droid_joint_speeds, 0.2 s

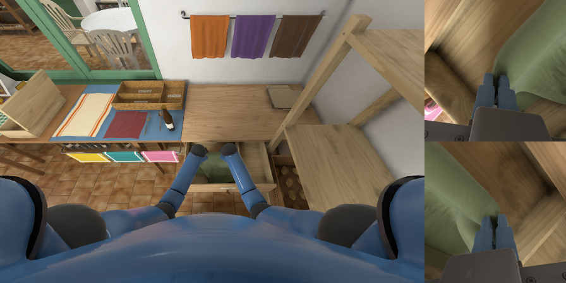R joints -19 5 84 -7 -69 -38, 531 -85 789, 37 1 -93, 79 -53 31, 8. L joints -22 6 84 -8 -69 -35, 526 65 788, 37 -2 -93, -79 -53 -31, 8. Torso joints 727. Base. Head 0 58. Camera 99 0 1639, 53 0 -85, 0 -100 0

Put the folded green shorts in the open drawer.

[-0.01, 0.21, -0.47, -0.10, 0.22, 0.09, 0.95, 0.05, 0.18, -0.42, -0.01, 0.23, -0.04, 0.92, 0.000, 0.000, 0.000, 0.00, 0.00, 0.00]
